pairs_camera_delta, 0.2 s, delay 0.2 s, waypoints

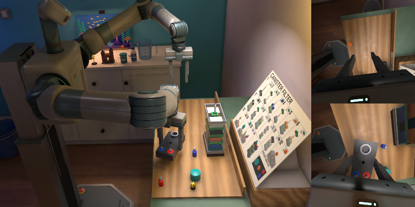R 66 180 1277, 5 85 52, 91 17 -37, 79. L 118 -119 1471, 5 85 52, 100 -4 -3, 63. Base. Camera 1720, -5 -85 -52

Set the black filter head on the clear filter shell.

R: position x=-2 y=-50 z=+17 rotation rx=+1.0 ry=+16.6 rz=+10.5 grip=-5 | L: position x=-1 y=+0 z=+0 | base forward=+0 left=+0 turn_left=+0.0
